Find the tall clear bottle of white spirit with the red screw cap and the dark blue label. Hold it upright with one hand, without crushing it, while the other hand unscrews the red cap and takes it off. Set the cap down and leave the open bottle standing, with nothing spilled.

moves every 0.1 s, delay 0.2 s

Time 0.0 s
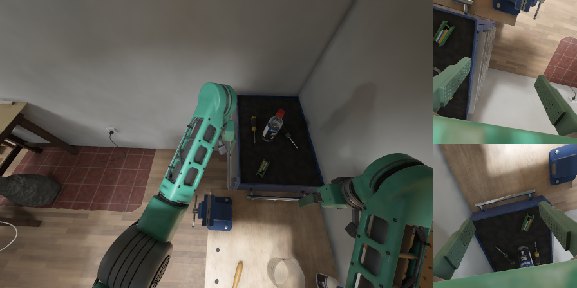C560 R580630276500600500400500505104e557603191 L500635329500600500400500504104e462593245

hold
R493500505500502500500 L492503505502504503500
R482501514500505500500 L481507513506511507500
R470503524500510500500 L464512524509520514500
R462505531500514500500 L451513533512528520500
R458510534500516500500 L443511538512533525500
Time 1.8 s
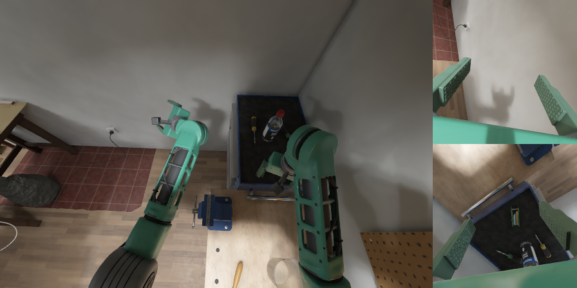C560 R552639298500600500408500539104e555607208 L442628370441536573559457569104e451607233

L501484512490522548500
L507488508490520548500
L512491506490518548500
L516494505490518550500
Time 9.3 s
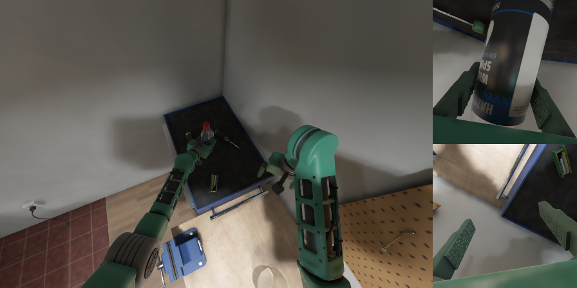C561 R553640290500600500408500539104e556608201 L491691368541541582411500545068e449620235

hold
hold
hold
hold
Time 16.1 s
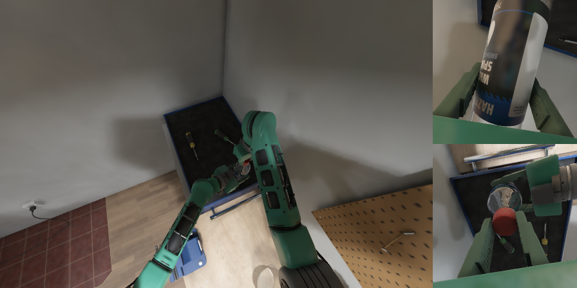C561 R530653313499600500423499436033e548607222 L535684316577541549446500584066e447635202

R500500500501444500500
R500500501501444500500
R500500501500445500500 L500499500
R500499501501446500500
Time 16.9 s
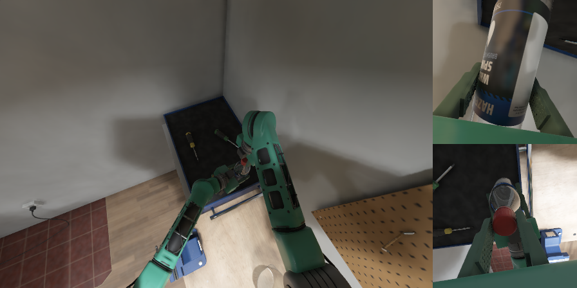C561 R530653313500600500564500423033e548600221 L535684316577541549446500584066e447635202

R500499501501444500500
R500499501501445500500
R500499501500444500500
R500500501500444500500
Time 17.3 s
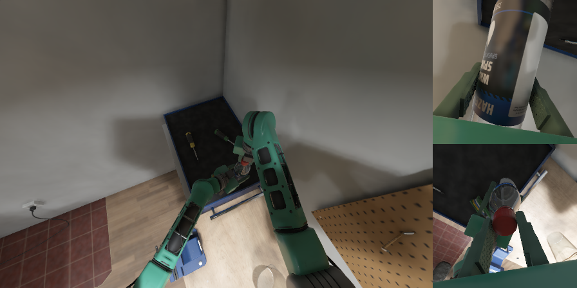C561 R530653313500600500600500491033e548597220 L535684316577541549446500584066e447635202

R500500501501444500500e500490499 Le500500498
R500500500501445500500e500495498
R500499500501445500500
R500500500500445500500e500501500
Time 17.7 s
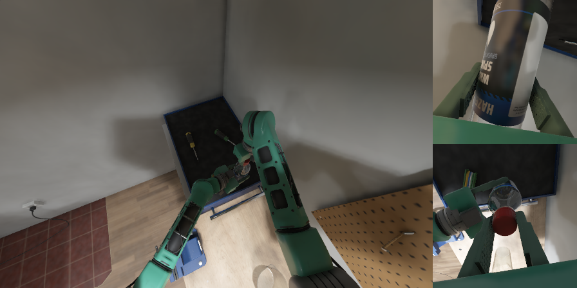C561 R530653313500600500577500564033e548593220 L535684316577541549446500584066e447635202

R500500501500444500500
R500500501500445500500e500499500
R500499500500445500500e500503500 Le500499500
R500500500500444500500 L500499501501499500500
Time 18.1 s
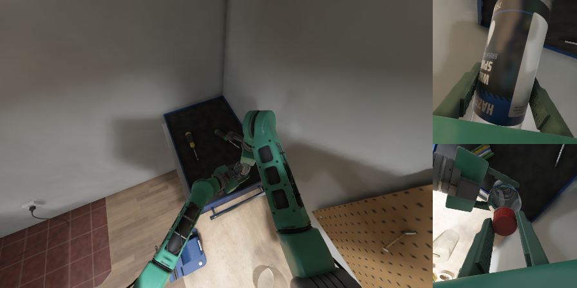C561 R530652313500600500510500600033e548592220 L535683316577541549446500584066e447635202

R500500500500448500500
R500496500500466500500 L500499500
R500492501
hold
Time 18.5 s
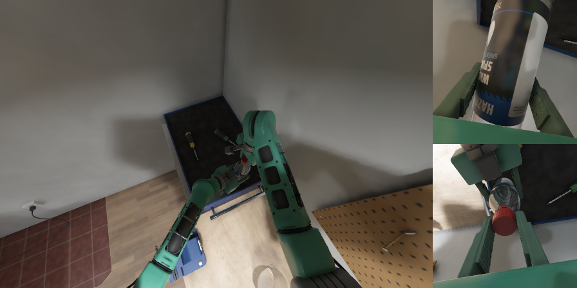C561 R530652313500600500445500584033e548592220 L535684316576541550445500584066e447635202

R500498500500500500500
hold
hold
hold
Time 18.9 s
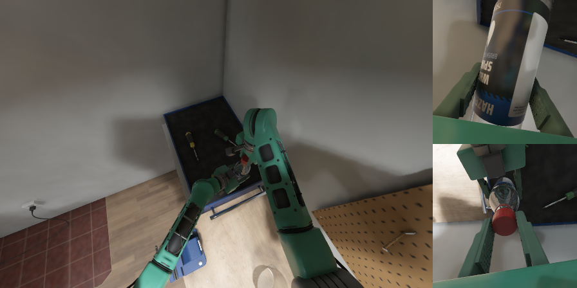C561 R530650313500600500444500583033e548591220 L535683316576541550445500584066e447635201

R500487501
R501476501500502500500e500498502 Le500499500
R507477506500508500500e501499505
R513491508500515500500 L499499502
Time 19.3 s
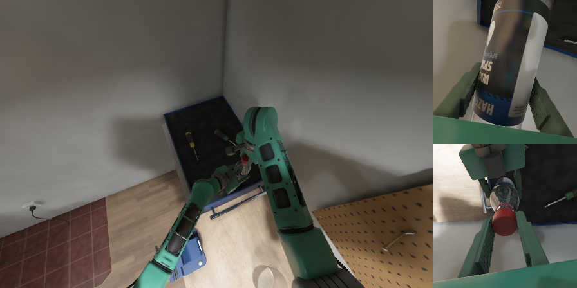C561 R530645313500600501444499583033e548590220 L535683316576541550445500584066e447635202

R516500510500519500500 L492500509500497500500
R516502511500520500500 L484499520500494500500
R516503512500520500500 L475499531500491500500
R517503512500520500500 L468499539500489499500
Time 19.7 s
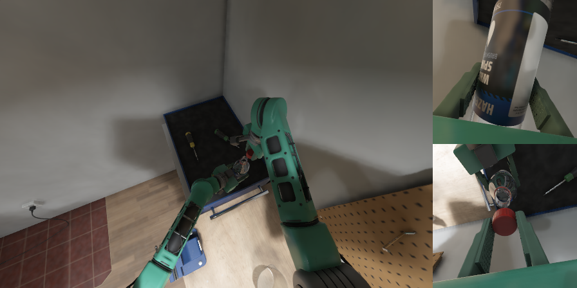C561 R535643317500600500466500594033e550591224 L532684320574541553442500581066e447635203

R515509511500519500500 L465499541500488500500
R512517509500519500500 L463499542500488500500
R508530506500519500500 L464498543500488500500
R505541503500520499500 L463500542500487500500
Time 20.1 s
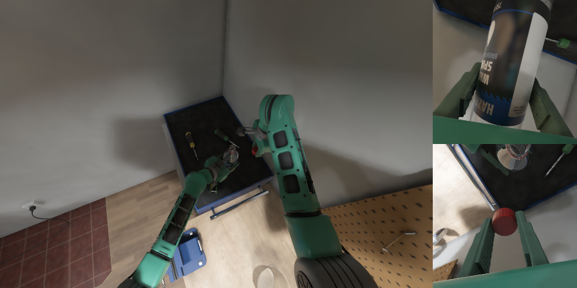C561 R542647321500600500493500600033e551592227 L518683336565541564430500571066e447633209

R502552501500520500500 L464499542500487500500
R501555501501519500500 L464500541500487500500
R501556501501519500500 L464499542500487500500
R500557500501519500500 L464502540500488500500
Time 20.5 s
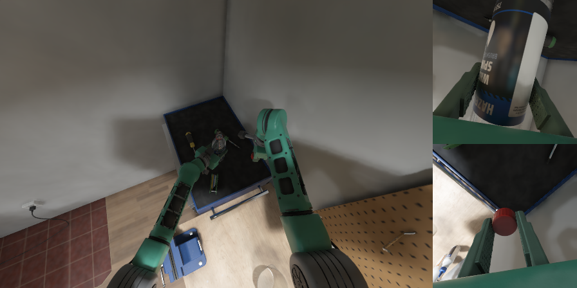C561 R543667322500600500521500598033e552600228 L503683354553540575418500558066e447629219

R500556501501517500500 L472508532500491500500
R500557500500515500500 L481516522500493500500
R500556501500510500500 L491520510
R500556500501505500500e499503514 L497517503e503485519
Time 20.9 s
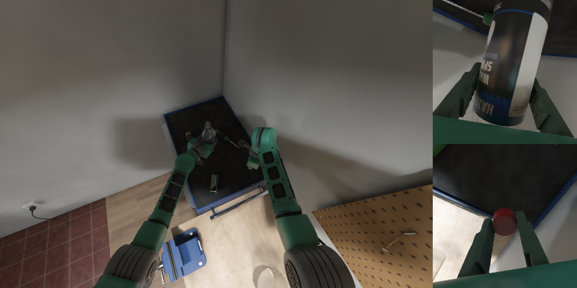C561 R543690322500600500544500590033e552607230 L492687367542540581411500546066e448623231

R500551500501502500500e498500516 L500510501e502488512
R500543501 L500503501e501494506
R500532501e499500515 Le500500501
R500521500e499502509
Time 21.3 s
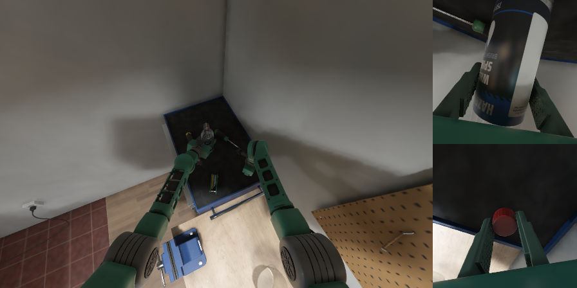C561 R543712322500600500549500587033e551608237 L491692368541540582411500545066e449619236

R500511500e500503503
Re500502501
hold
R500503498
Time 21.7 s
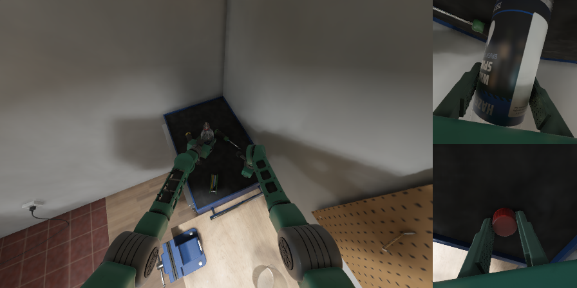C561 R543717322500600500549500587033e551608240 L491691368541540582411500545066e449619235

hold
R500503498500500500517 L500503497500500500538
hold
hold
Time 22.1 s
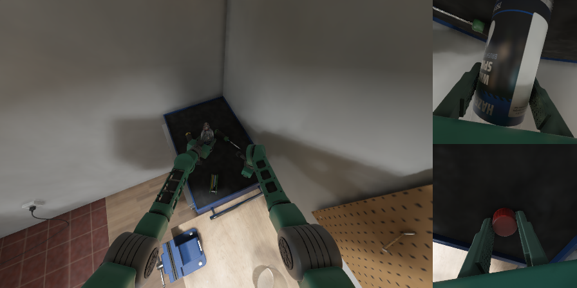C561 R543717323500600500549500587033e551608240 L491691368541540582411500545066e449620235

hold
hold
hold
hold
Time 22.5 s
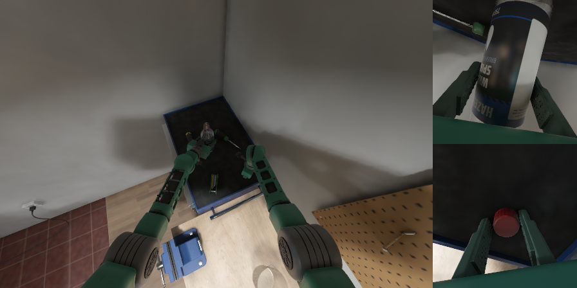C561 R543717322500600500549500587049e551608240 L491692367541541582411500545080e449620235

hold
hold
hold
R500494500 L498498496
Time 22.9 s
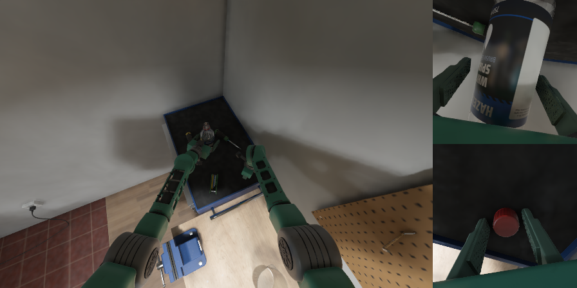C561 R543717322500600500549500587050e551608240 L491692368541540582411500545104e449620235

R500484500 L494494488
R500474500 L489491478
R500463499 L484485467
R500453500 L480480461
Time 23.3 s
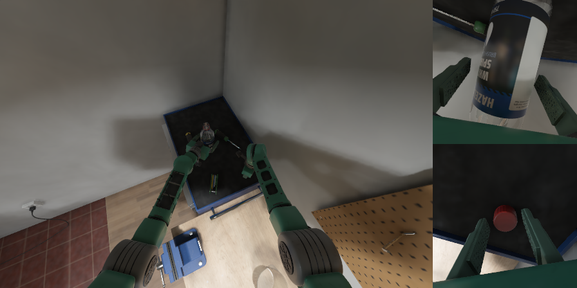C561 R543711322500600500549500587050e551610236 L489690363541541582411500545104e446625227

R500447500 L478479457
R500449500 L479479458
R500456500 L483481465
R500468500 L487486474
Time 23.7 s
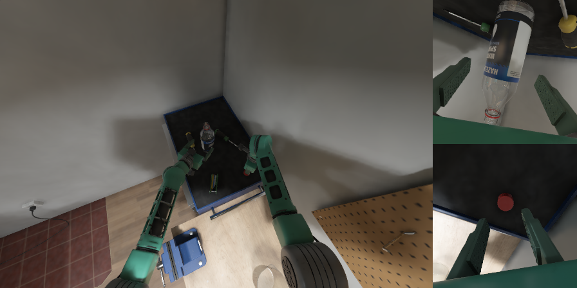C561 R543691322500600501549499587050e552610229 L480681346541541582411500545104e441634204

R500483500 L493492486
hold
R500500499
hold
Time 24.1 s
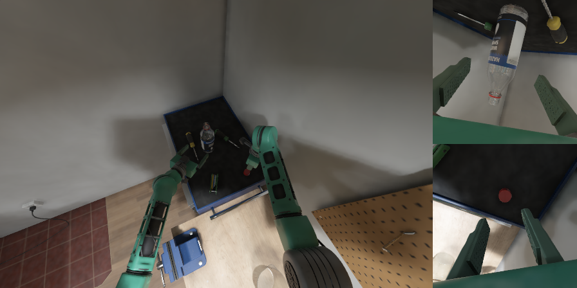C561 R543682322500600500549500587050e552608228 L476677339541540582411500545104e440635195

hold
hold
hold
hold
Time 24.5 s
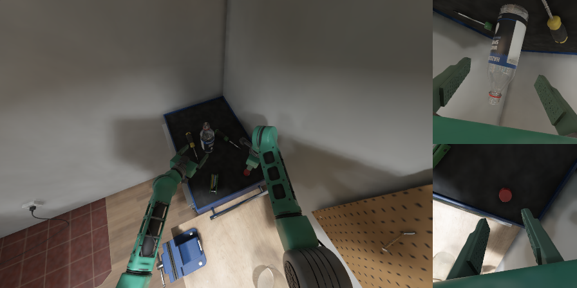C561 R543682322500600500549500587050e552608228 L476678339541540582411500545104e440635195

hold
hold
hold
hold
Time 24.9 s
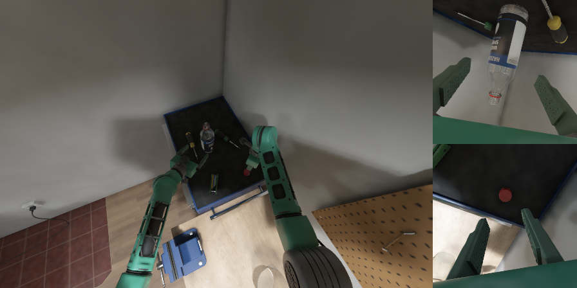C561 R543682322500600500549500587050e552608228 L476678339541540582411500545104e440635195

hold
hold
hold
hold
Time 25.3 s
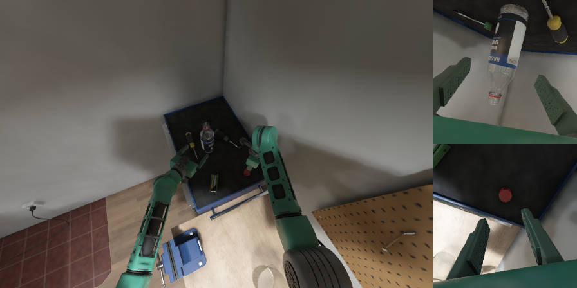C561 R543682322500600500549500587050e552608228 L476678339541540582411500545104e440635195

done
